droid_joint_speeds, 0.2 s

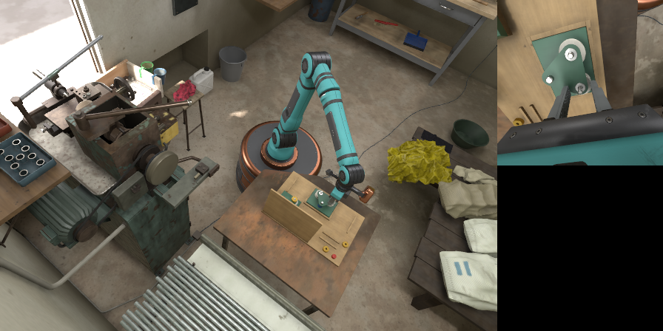R joints -50 0 109 0 71 -40, 434 445 871, 0 0 -100, -100 1 0, 38. Base. Camera 1303 383 2077, -52 -25 -82, -58 80 13

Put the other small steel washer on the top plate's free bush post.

[0.02, -0.01, -0.20, 0.00, 0.22, -0.32, 0.65, 0.000, 0.000, 0.00]
